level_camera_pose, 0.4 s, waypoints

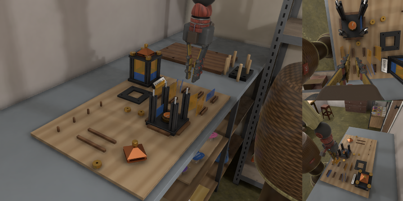R 167 395 883, -1 100 -1, -82 0 57, 17. Camera 546, 2 50 87, 100 -5 0
R542599471499600499418500557017

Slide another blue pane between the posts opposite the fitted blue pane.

R566613489500600500419500559017
